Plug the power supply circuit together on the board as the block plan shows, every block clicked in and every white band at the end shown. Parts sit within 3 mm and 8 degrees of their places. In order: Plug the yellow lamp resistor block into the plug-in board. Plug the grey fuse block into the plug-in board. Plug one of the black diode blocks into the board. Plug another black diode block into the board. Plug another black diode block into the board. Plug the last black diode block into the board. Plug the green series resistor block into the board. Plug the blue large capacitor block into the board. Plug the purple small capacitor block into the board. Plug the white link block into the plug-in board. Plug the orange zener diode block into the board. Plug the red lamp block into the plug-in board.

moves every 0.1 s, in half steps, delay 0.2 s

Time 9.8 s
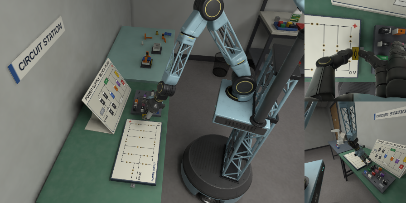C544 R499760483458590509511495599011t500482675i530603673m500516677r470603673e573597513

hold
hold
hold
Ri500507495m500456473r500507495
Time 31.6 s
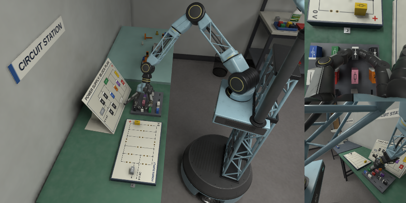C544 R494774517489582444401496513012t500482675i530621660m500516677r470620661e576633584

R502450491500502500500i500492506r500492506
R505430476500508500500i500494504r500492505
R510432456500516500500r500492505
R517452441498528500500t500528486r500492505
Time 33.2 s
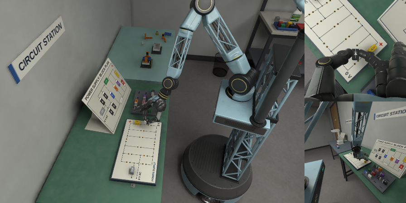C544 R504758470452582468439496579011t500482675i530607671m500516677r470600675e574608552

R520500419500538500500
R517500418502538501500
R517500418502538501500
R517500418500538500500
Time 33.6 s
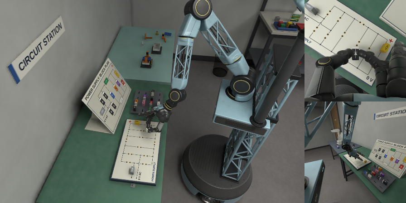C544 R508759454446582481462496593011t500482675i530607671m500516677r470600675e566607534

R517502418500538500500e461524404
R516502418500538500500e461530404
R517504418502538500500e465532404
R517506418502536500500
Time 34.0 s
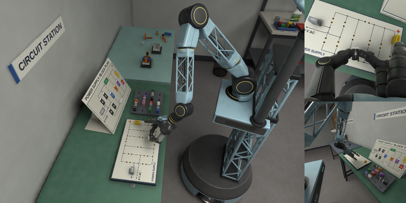C544 R512759438442582497489496599011t500482675i530607671m500516677r470600675e558610513

R517508426500530500500
R512508440500518500500
R508506463
R502502483
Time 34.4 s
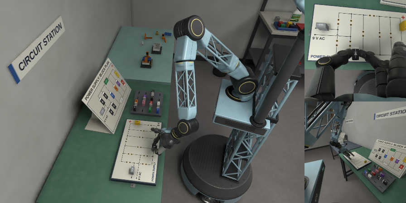C544 R515760422444582511513495599011t500482675i530607671m500516677r470600675e551617494

hold
hold
hold
Ri500507495m500456473r500514491
Rr500518489
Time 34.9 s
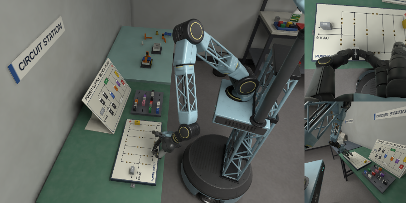C544 R516761419444582512514495599011t500482675i530607671m500516677r470600675e550619489

Ri500507495r500517488
Ri500507495r500515488
Ri500507495r500511490
Ri500507495
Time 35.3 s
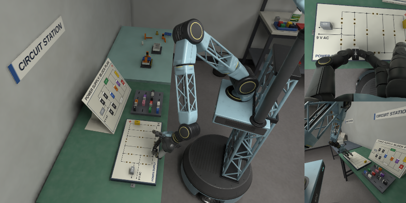C544 R516761419444582512514495599011t500482675i530611668m500516677r470615665e550619489

Ri500507494
hold
hold
R484504504500502500500
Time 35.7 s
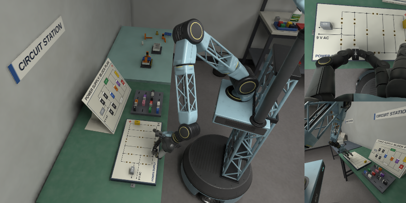C544 R516761419444582512514495599011t500482675i530618663m500516677r470626655e550619489

R466508506
R452514507
R448516508
R457522508
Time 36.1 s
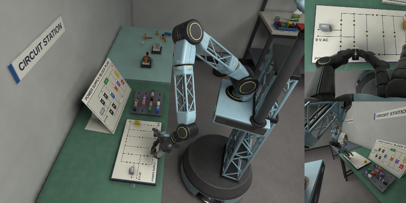C544 R512762420444582513515495599011t500482675i530622660m500516677r470626655e549620490

R470526505
R486526501
R494522501
R500520500
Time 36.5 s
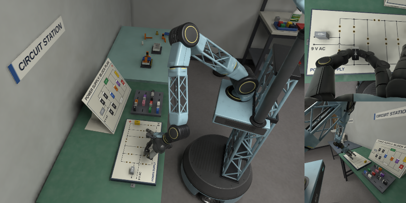C544 R504767421444582513515495599011t500482675i530622660m500516677r470626655e545625491

R500520500
R500520500
R500520500
R502520500
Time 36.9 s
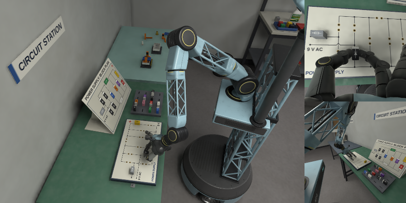C544 R503771421444582513515495599011t500482675i530622660m500516677r470626655e543628490

R502520500
R500520502500500500500
R500516500
R500510502
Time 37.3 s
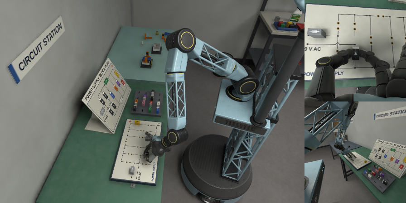C544 R503774421444582513515495599011t500483674i530622660m500517677r470626655e542630488

R500504502e496506507
R500500500
R500496500
R500494500
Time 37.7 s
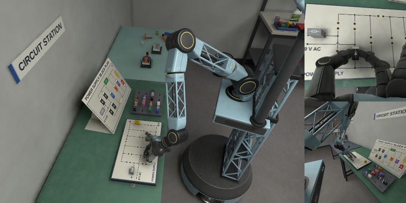C544 R503774421444582513515495599011t500483674i530622660m500516677r470626655e542630489

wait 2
R500496500t500515494i500502498m500476489
R500498500t500501500i500499500m500499500
R500500500t500499500i500500501m500501500
hold
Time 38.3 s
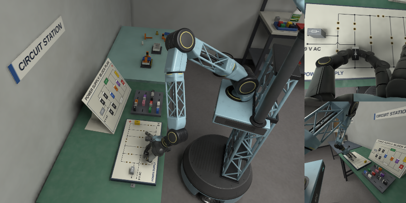C544 R503773421444582513515495599011t500482675i530622659m500517677r470626655e541630489

R500498500t500499499
R500492502m500500499
R500476502t500498499m500501499
R501458504500502500500t500498500
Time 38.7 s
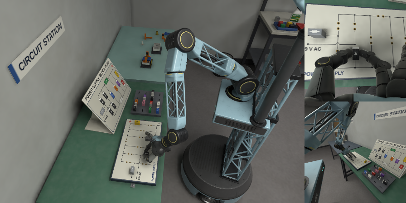C544 R503773421444582513515495599016t500480675i530622659m500519678r470626655e542630489

R502436516500512500500m500501500
R502428536500522500500t500498501i500502499m500502501r500499501
R505444563500532500500t500498501i500502498
R506470585500538500500t500498501i500502498m500502501
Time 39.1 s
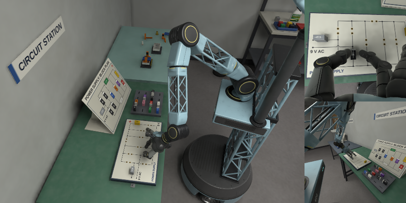C544 R503763423444582516521495598019t500478675i530622660m500520677r470626655e546624491

R504490596500540500500t500498501r500499501
R505498600500542500500i500502499e506490535
R505500600502542500500e504494536
R503502598502540500500e506494535
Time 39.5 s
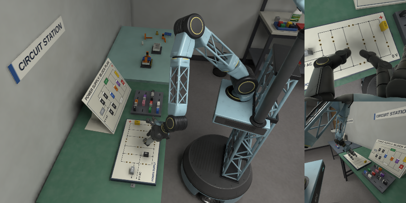C544 R504757441450582529545496589022t500476676i530624657m500522678r470625656e552616498

R505500598502540500500e508492535
R505500600502542500500
R505500600502542500500
R503502600500540500500
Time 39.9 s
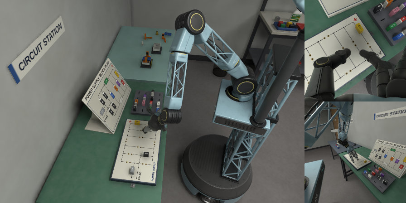C544 R505757461460582542569496572023t500476676i530625657m500522678r470625656e553614506

R503500600500540500500
R503500600502540500500
R503500598502540500500
R503500600500540500500e508500550
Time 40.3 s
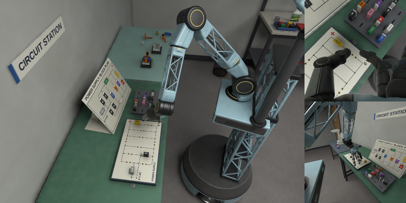C544 R506757482474582552587496549023t500476676i530625657m500522678r470625656e555612514

R504500602500540500500e506502552
R503500600500540500500e508504550
R503500598502540500500
R505500600502540500500
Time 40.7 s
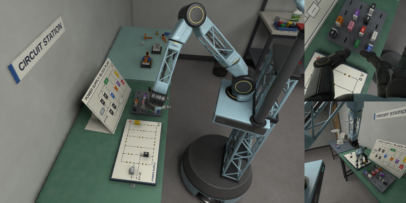C544 R508757503490582557598496522023t500476676i530625657m500522678r470625656e557612523

R503504600500538500500
R505508598500534500500
R502508580500524500500
R503508557
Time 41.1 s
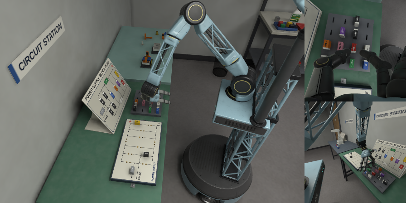C544 R509758524507582557600496494023t500476676i530625657m500522678r470625656e560613533

R501504529502502500500
hold
R500500500
R502500500500500500500
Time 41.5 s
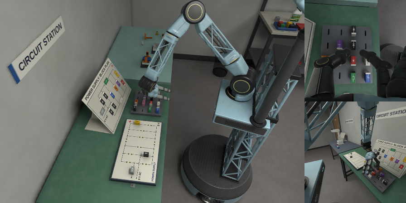C544 R509759534511581557599496486023t500476676i530625657m500522678r470625656e561613539

R501502504
R502508516
R501520531
R503536540
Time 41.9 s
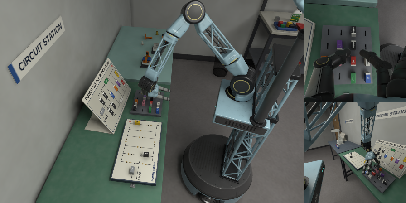C544 R509760535511581557599496486023t500476676i530625657m500522678r470625656e561614539

R501546541
R503550528
R501546514e477534514
R500538502500498500500e480530509
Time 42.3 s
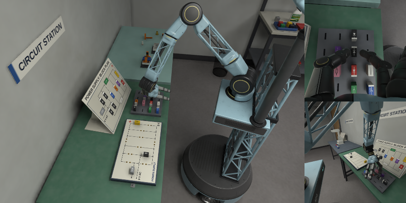C544 R510767543512581557599496486023t500476676i530625657m500522678r470625656e559617543

R500528500
R500514500
hold
hold
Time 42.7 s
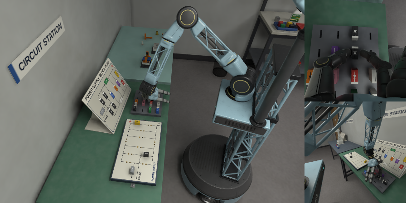C544 R510775543512581557599496486023t500476676i530625657m500522678r470625656e555623545

hold
Rt500504500m500497500
Rt500505500m500496500
Rt500505500m500495500
Rt500505500m500495500
Rt500501500m500499500
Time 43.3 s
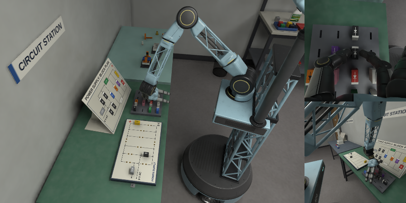C544 R510775543511581557599496487019t500478676i530625657m500520678r470625656e554623545

Rt500512495i500497503m500482492r500498502
Rt500523489i500494506m500466482r500496504
Rt500530484i500493506m500456473r500493506
R500490500i500492506r500492506
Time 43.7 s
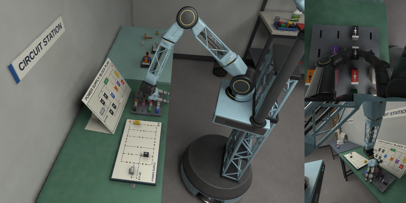C544 R510775543511581557599496487013t500481676i530624658m500517677r470624657e555623545

R500472500t500529485i500492506r500492506
R502448489500498500500i500492506r500492506
R503426470500496500500i500492505r500492505
R502430440500486500500i500492505r500492505
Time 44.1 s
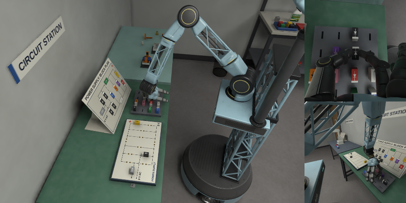C544 R510771543511581557599496487011t500482675i530614666m500517677r470615664e556622544

R504452413502474500500i500492505r500492505
R506478394501466498500i500492505r500492505
R506494388500462498500r500492504e488492451
R506500386500462500500r500492504e485498452
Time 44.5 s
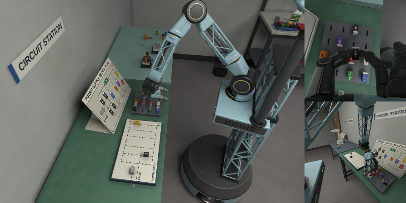C544 R510759530503581559600496500011t500482675i530604672m500517677r470605671e562612537

R508502387500462500500r500493503
R508502387500462500500
R506500388500462500500
R507500389500462498500
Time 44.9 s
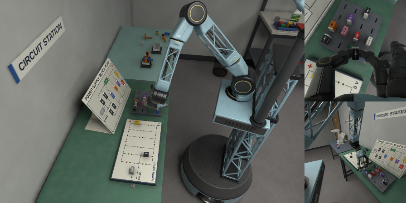C544 R511759506487581558596495528011t500483675i530600675m500517677r470596675e559611526

R507502389500462498500
R507502389498462500500e485510454
R507502389498462500500
R507500389498462500500
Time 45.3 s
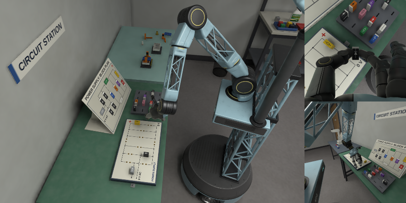C544 R512759482473581552585495553011t500483675i530600675m500517677r470595676e556611515

R507500389500462500500
R507500389500460500500
R505502390500460500500
R505502392498462500500e488516458
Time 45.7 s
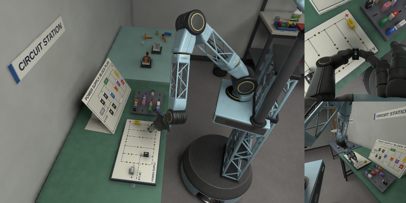C544 R513759459459581543567494574011t500483675i530600675m500517677r470595676e554613504

R505500392498462500500e488518460
R505500392498462500500
R505502390500460500500
R505504392500462500500
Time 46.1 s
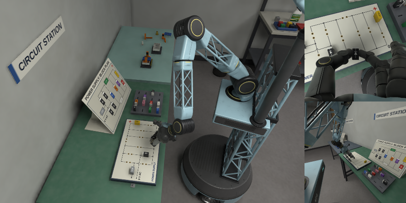C544 R514759436449581530544495590011t500483675i530600675m500517677r470595676e551617494

R504506396498464500500
R503508411498472500500
R500508432498486500500
R500506459498494500500
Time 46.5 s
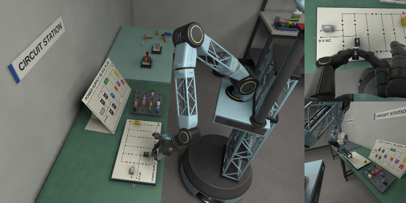C544 R515761413444581516519494598011t500483675i530600675m500517677r470595676e549620484

R500502484
hold
hold
R500500500
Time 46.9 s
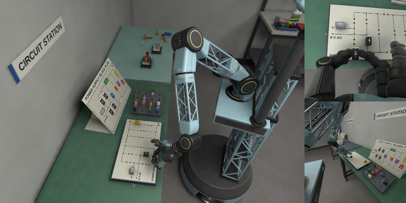C544 R515762405443581513515494599011t500483675i530600675m500517677r470595676e548624478

Ri500513492m500456473r500513494
Ri500517489r500518490
Ri500516489r500518489
Ri500514489r500517488
Ri500512490r500513490
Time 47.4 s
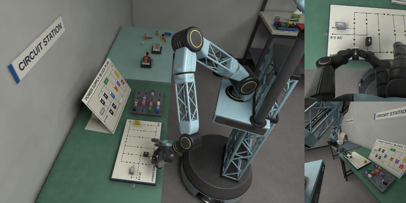C544 R515762405443581513515495599011t500483675i530609669m500517677r470605671e548624478

Rr500510493
Rr500507495
hold
hold
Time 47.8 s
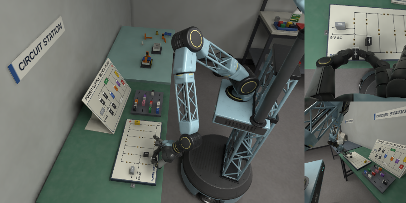C544 R515762405443581513515495599011t500483675i530625657m500517677r470622659e548623478

hold
R482502504
R465506506e487514513
R450512508
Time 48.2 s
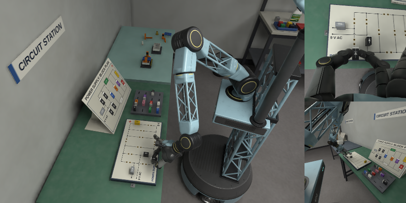C544 R515762405443581513515495599011t500483675i530626656m500517677r470625656e548623478

R446516507
R456520504
R468524504
R484524504
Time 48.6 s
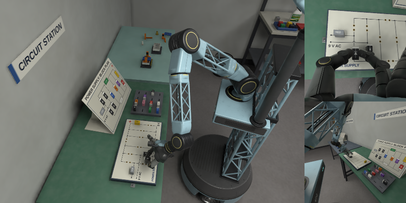C544 R504764407443581513515495599011t500483675i530626656m500517677r470625656e545627481

R496524501
R500522500
R502520500
R502520501
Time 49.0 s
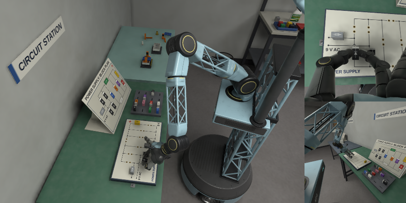C544 R502770407443581513515495599011t500483675i530626656m500517677r470625656e543631481

R502520501
R500520500
R500520500
hold
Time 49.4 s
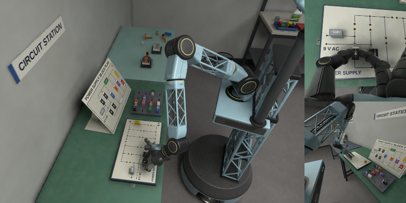C544 R502773407443581513515495599011t500483675i530626656m500517677r470625656e541634479

hold
R500510502
R500504502
R500500502
R500496502
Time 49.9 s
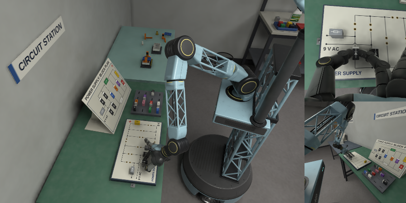C544 R501774407442581513515495599011t500483674i530626656m500517677r470625656e541634479

hold
R500496500
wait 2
Rt500515494m500476489
R500498500t500499500m500499500r500501500
R500500500m500500501
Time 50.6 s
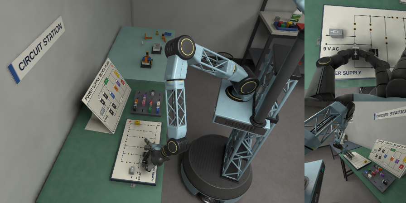C544 R502773407443581513515495599012t500482675i530626656m500517677r470625656e541634479

Rm500500499
R500498500t500500499m500500499
R500492502t500499499m500500499
R500476502t500497500m500501500
R499458506500502500500m500501500
R495450530500512500500t500498500
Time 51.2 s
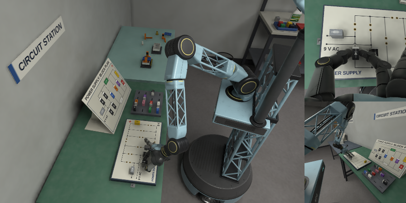C544 R501773407443581513515495599017t500480675i530626656m500520677r470626656e541633479

R487452559500522500500t500498500i500499501m500502500r500499501
R482468580500532500500t500498501e510476543
R482484587500538500500
R482498589500540500500m500501501
